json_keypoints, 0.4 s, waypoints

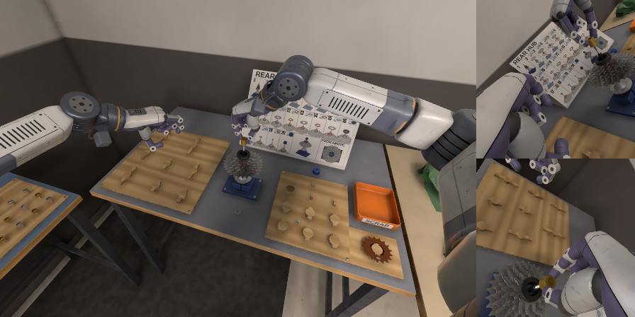R 594 -186 210, 2 1 -100, 81 59 2, 4, tips 15 34 124, 16 60 125, 7 45 63, -10 42 56, -22 42 51. L 660 13 197, 10 -39 -91, -23 89 -40, 29, tips 17 -16 107, 16 -78 108, 6 -43 74, -10 -40 66, -21 -39 60. Base. Head -17 43. Camera 129 -24 591, 70 -21 -69, -29 -96 0
{"right": {"points": [591.7, -186.9, 330.1, 584.5, -193.0, 209.9, 603.7, -179.0, 210.4], "thumb": [15.1, 33.9, 124.1], "index": [15.7, 60.3, 125.5], "middle": [6.6, 45.1, 62.9], "ring": [-10.2, 41.8, 56.2], "little": [-21.8, 41.6, 51.1]}, "left": {"points": [648.6, 60.5, 306.4, 654.6, 35.2, 186.7, 665.8, -8.4, 206.6], "thumb": [16.5, -16.3, 106.8], "index": [16.1, -77.7, 107.7], "middle": [6.4, -43.4, 74.5], "ring": [-9.5, -40.0, 65.6], "little": [-20.9, -38.9, 59.7]}, "base": [0.0, 0.0, 0.000], "head": [-0.298, 0.755]}

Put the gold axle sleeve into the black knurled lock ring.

{"right": {"points": [591.6, -186.9, 320.1, 586.0, -191.9, 199.9, 602.2, -180.1, 200.4], "thumb": [16.0, 44.6, 121.0], "index": [17.0, 48.5, 121.6], "middle": [6.5, 44.6, 62.8], "ring": [-10.5, 42.1, 56.0], "little": [-21.4, 41.6, 50.9]}, "left": {"points": [647.6, 60.8, 306.5, 653.7, 35.5, 186.8, 664.9, -8.2, 206.7], "thumb": [16.4, -16.3, 106.6], "index": [16.1, -78.3, 107.6], "middle": [6.5, -43.4, 73.8], "ring": [-9.6, -40.0, 64.6], "little": [-21.5, -38.9, 59.1]}, "head": [-0.295, 0.755]}
